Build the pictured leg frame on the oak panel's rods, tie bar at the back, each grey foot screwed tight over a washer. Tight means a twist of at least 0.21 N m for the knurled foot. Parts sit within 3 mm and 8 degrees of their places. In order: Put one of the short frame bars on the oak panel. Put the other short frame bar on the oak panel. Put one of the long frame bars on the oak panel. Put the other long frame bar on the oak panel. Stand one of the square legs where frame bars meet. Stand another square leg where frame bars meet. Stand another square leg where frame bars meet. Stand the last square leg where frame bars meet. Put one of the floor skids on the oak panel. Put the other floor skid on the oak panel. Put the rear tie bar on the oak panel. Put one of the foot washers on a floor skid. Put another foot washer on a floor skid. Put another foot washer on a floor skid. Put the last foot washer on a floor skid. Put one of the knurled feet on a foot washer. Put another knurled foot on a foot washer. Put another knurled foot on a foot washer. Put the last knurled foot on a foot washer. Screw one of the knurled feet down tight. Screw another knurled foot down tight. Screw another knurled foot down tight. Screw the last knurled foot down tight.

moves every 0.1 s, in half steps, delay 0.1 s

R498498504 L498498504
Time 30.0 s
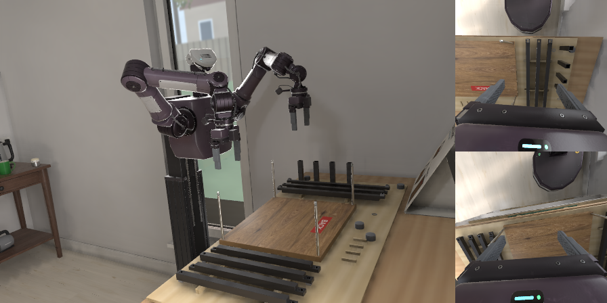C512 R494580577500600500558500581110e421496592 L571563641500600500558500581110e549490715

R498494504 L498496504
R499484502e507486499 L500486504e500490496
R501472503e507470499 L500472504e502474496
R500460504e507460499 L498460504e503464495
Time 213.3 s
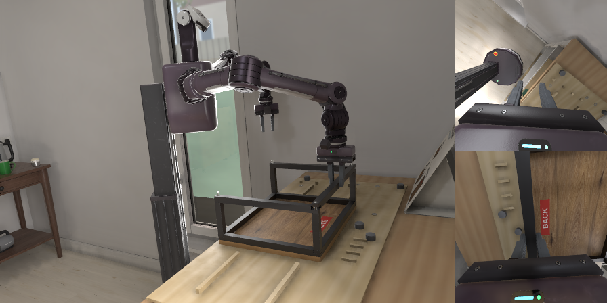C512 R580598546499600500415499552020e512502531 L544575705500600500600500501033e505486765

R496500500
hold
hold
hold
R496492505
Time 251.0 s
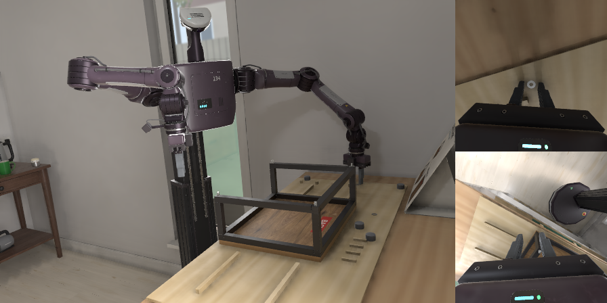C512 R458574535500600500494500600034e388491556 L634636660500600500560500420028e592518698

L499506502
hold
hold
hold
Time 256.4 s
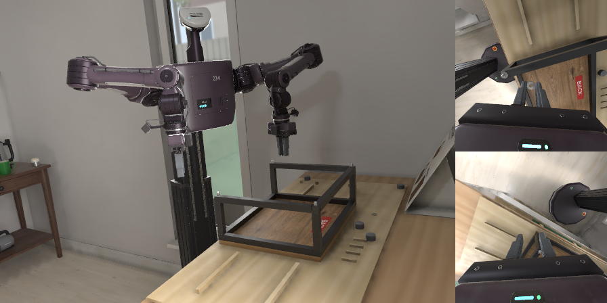C512 R457573535500600500494500600034e387491555 L548585617500600500560500420017e590492671

B516473479
B521463471
B526454465
B529449461
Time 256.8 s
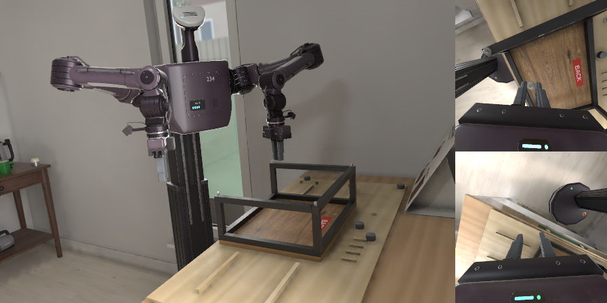C512 R439574519500600500502500600034e371491546 L537586593500600500553500415017e583492643

B530446459
L500498509 B530447458
B529450460
B526455465
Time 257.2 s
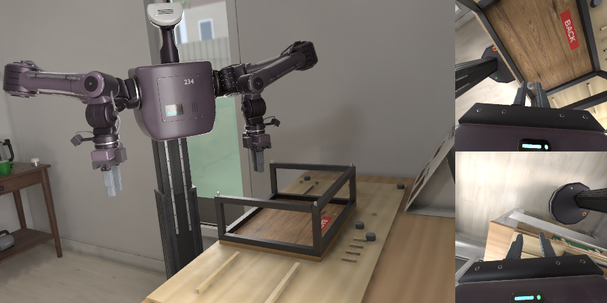C512 R408574499500600500515500599034e344491534 L514585560500600500542500409017e568492605

B522462471
B517471477
B510482485
B504493494
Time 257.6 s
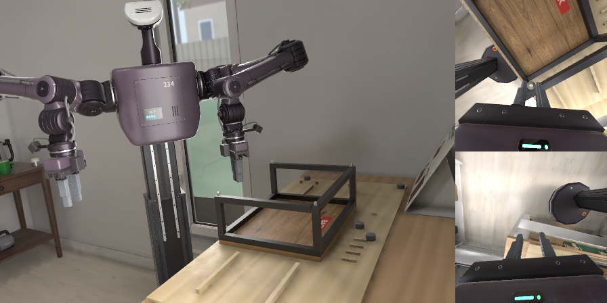C512 R389574489501600500522500597034e329491529 L499585542501600500535500406017e557492584

hold
hold
hold
hold
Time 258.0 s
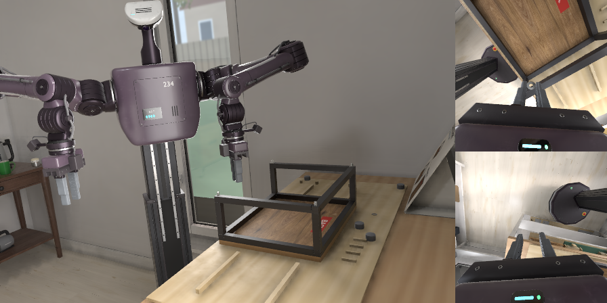C512 R390573491500600499522501598034e329491529 L501585544500600500535500406017e556492584

hold
hold
hold
hold
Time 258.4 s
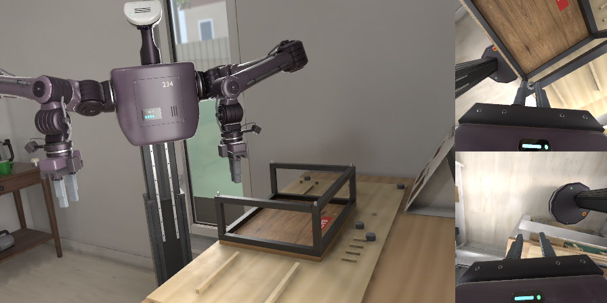C512 R389574489500600500522500597034e329491529 L500585542501600500535500406017e556492583

hold
L486502502
L469506501
L458510500
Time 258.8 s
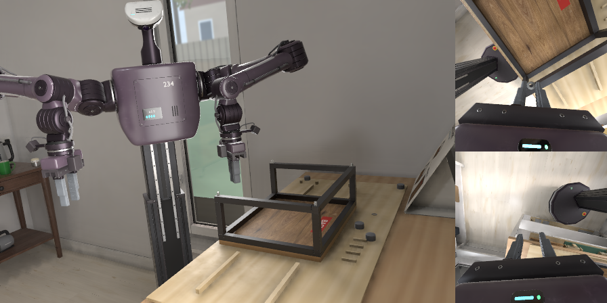C512 R390574490500600500522500597034e329491529 L497586543500600500535500406017e555492580

L455512501
L455514501
L457516502499500502500
L470516504
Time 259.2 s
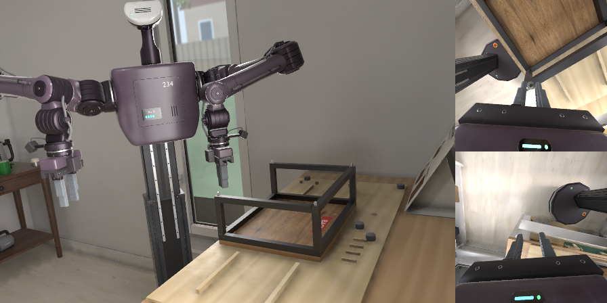C512 R389574490500600500522500597034e329491529 L487589542500600500535500406017e549493571

L483514503
L492508503
hold
hold
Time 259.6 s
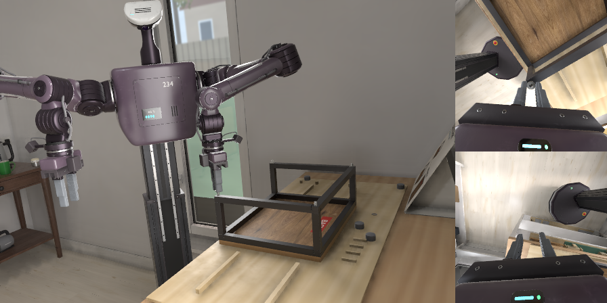C512 R389574490500600500522500597034e329491529 L484591543500600500535500406017e547495568

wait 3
L502500501
L501500498
L500502500
L501504503
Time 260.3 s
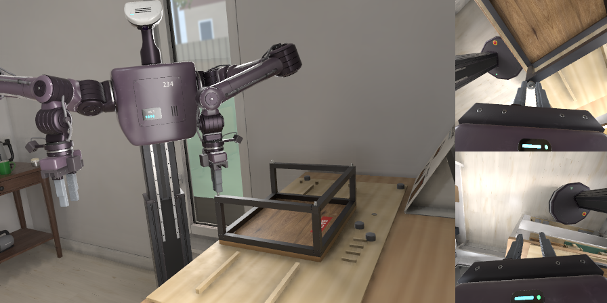C512 R389574490500600500522500597034e329491529 L484592542500600500535500406017e547495568

L501506503
L501506503
L500504504
hold
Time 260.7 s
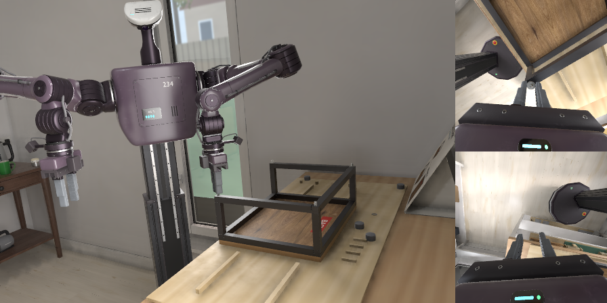C512 R389574490500600500522500597034e329491529 L484593542500600500535500406017e547496567

L501502503
hold
hold
L501504503
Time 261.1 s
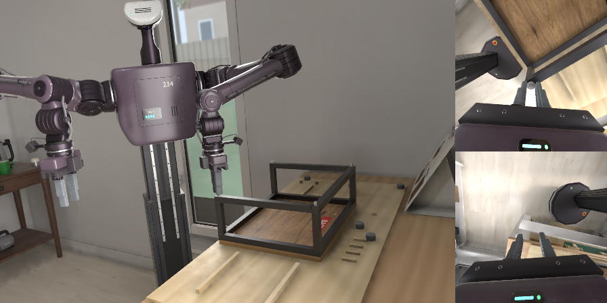C512 R389574490500600500522500597034e329491529 L484593542500600500535500406017e547496567

L501508503e495498496
L501510503
L501508503
hold
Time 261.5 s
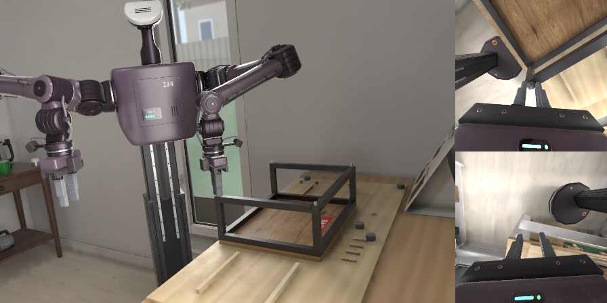C512 R389574490500600500522500597034e329491529 L484595542500600500535500406017e547496567

hold
L501500503
hold
L501500503500500500511
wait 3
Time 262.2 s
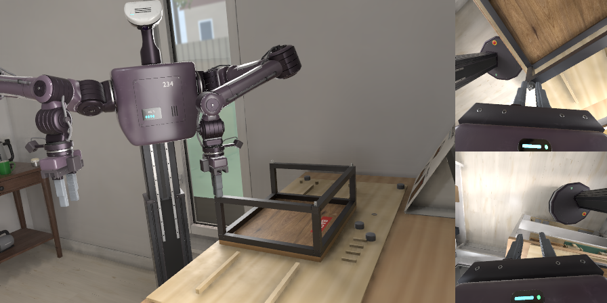C512 R389574490500600500522500597034e329491529 L484595542500600500535500406028e547496567

L501496503
L505484503
L514470502
L531466499
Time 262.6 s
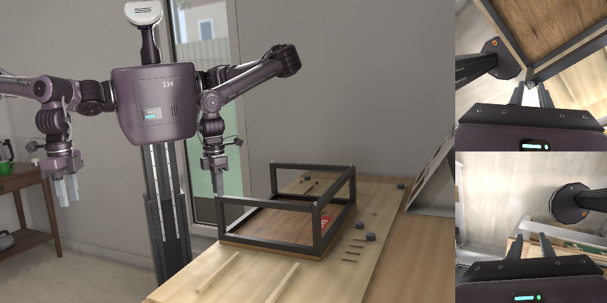C512 R389574489500600500522500597034e329491529 L486592542500600500535500406028e548494569

L547468498
L571472495
L588476495
L600486493e535500576
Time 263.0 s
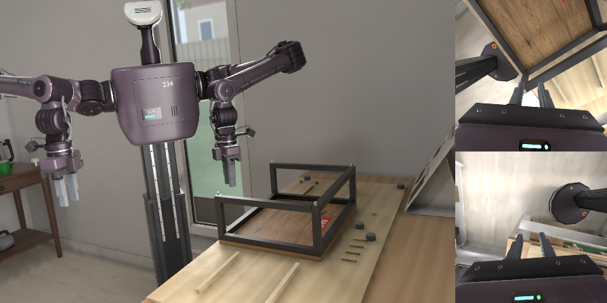C512 R389574490500600500522500597034e329491529 L500586540500600500535500406028e556493583

L606498494
L607504497
L607506501
L607504507
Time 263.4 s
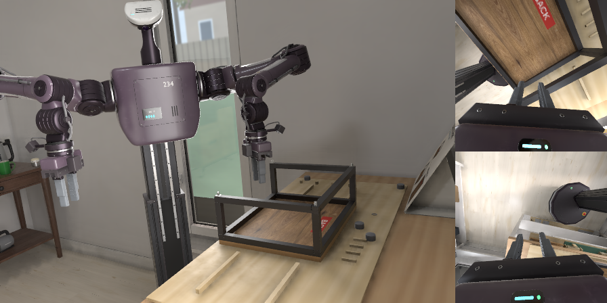C512 R389574490500600500522500597034e329491529 L524586539499600500535500406028e562496599

L606504514
L605504520e507514552
L604504524499498497500e504512548
L603504530e502516547
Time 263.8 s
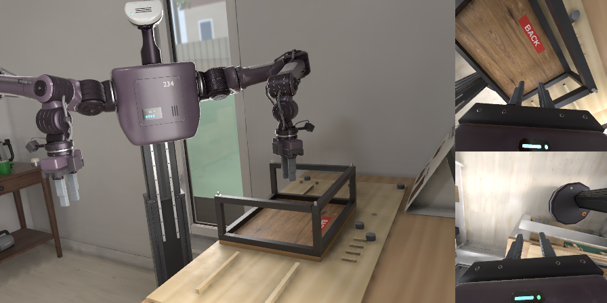C512 R390574490500600500522500597034e329491529 L547587543499600500535500406028e564500612

L600506535
L599504539
L599504543
L597504543
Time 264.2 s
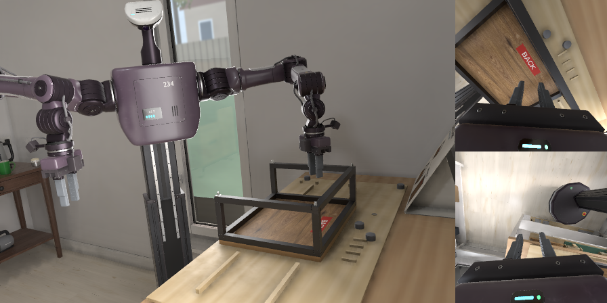C512 R390574490500600500522500597034e329491529 L570589551500600499536500407028e564505623

L596504544
L596504544
L596504544
L596504544
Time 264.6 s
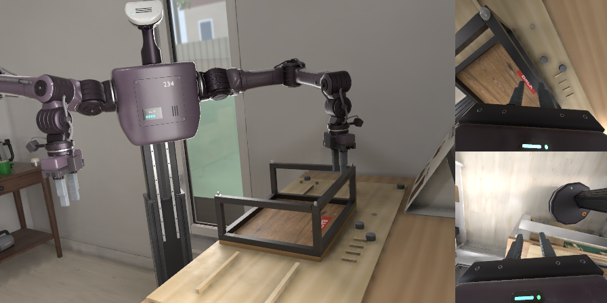C512 R390574490500600500522500597034e329491529 L592590560499600499536500407028e563508627

L594506544501498498500
L589512541
L580520537
L565530530
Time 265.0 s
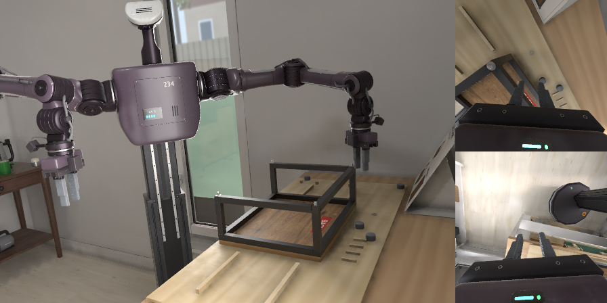C512 R390574490500600500522500597034e329491529 L612594570499600500537500407028e564507623

L551540523
L533550515
L516556509
L503560503
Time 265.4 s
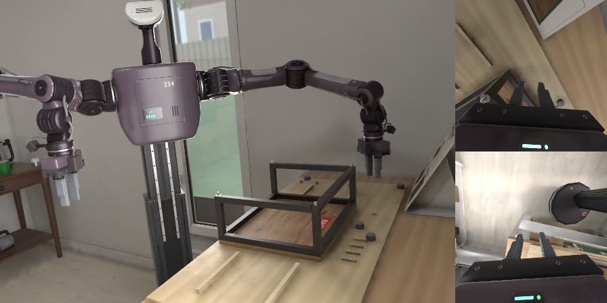C512 R390574490500600500522500597034e329491529 L621605573500600500536500407028e565509615

L499562502
L497562501
L497560501
L497554501
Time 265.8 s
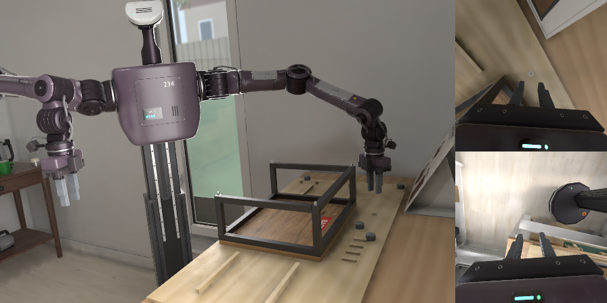C512 R390574490500600500522500597034e329491529 L621619573500600500537500407028e565514610

L496546500
L495536502
L497524503
L497512503
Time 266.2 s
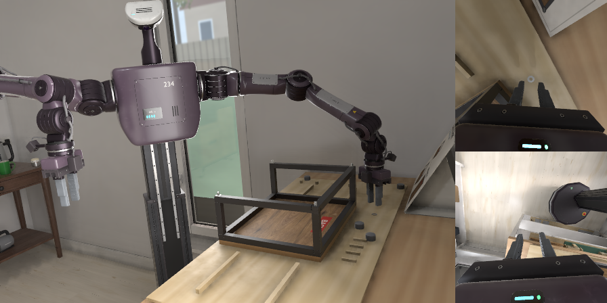C512 R390574490500600500522500597034e329491529 L621628573500600500537500407028e564519606

hold
hold
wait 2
L497496501
L496494500
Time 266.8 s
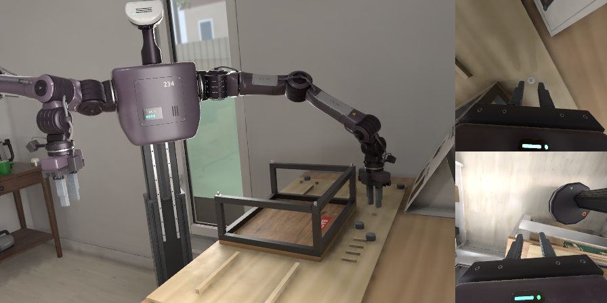C512 R390574490500600500522500597034e329491529 L621629573500600500537500407028e564519606

hold
hold
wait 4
L497508501
L497518501
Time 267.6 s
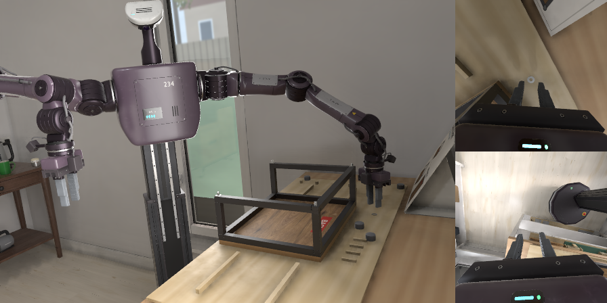C512 R390574490500600500522500597034e329491529 L620629573500600500537500407028e564519606

L497524501
L496524500
L496522500
L497520501
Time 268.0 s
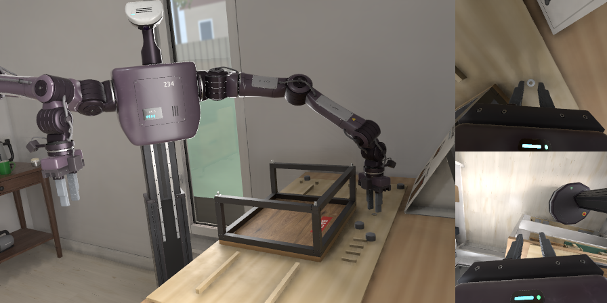C512 R390574490500600500522500597034e329491529 L620634573500600500537500407028e563523603

L497512501
L497504503
L498500504500500500497
hold
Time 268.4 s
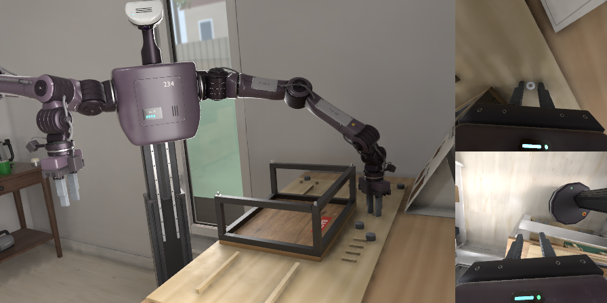C512 R390574490500600500522500597034e329491529 L620637573500600500537500407028e562525602

hold
hold
hold
L497502501500500500497
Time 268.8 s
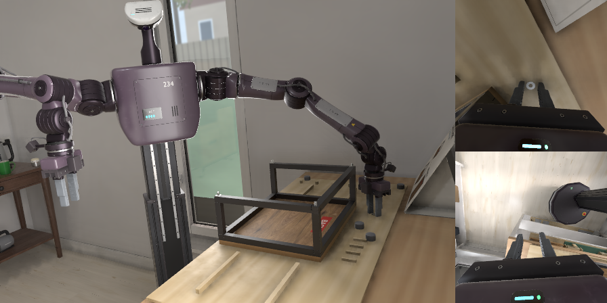C512 R390574490500600500522500597034e329491529 L620637573500600500536500407025e562525602

hold
L497500501500500500497
hold
L497500503500500500497
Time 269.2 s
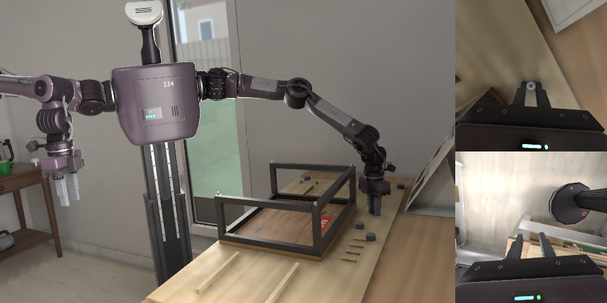C512 R390574490500600500522500597034e329491529 L620637573500600500537500407019e562525602

hold
L497500503500500500497
hold
hold
L497484503500500500496
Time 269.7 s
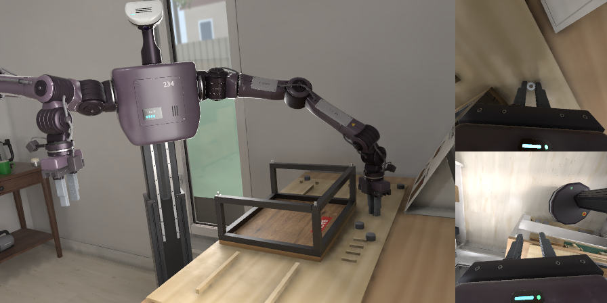C512 R390574490500600500522500597034e329491529 L620637573500600500537500407017e562525602

L497464503500500500508
L499444502
L497428501
L494410499
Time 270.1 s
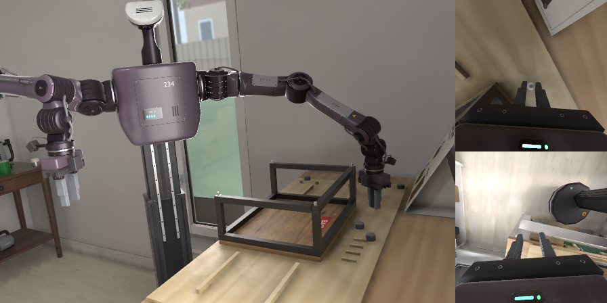C512 R390574490500600500522500597034e329491529 L621626573500600500537500407017e564517608

L490398498
L484396491
L478400481
L467412467
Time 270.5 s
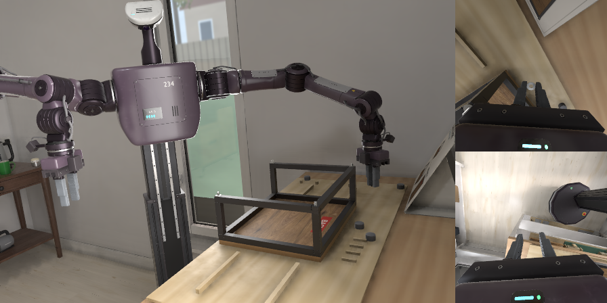C512 R390574490500600500522500597034e329491529 L618604570500600499536499407017e565510617

L454428452
L442446440
L434460434
L428474427
